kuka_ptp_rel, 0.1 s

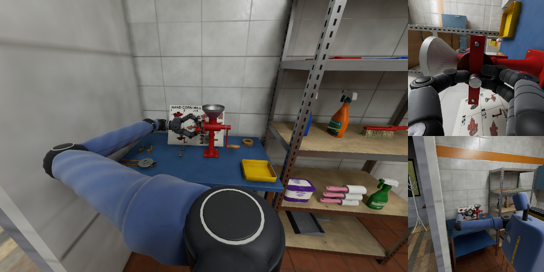R joints 86 10 95 86 11 74 106, 339 -936 198, -99 -17 0, 0 1 -100, 18, tips 0 -23 158, 15 18 160, -15 18 160. Torso joints 505. Base. Head -75 25. Camera 80 -96 552, 23 -87 -43, -97 -26 0

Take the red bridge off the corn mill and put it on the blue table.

PTP_REL {A1 0.11, A2 -0.07, A3 0.10, A4 -0.56, A5 -0.06, A6 0.65, A7 0.04}
GRIP(3.6)
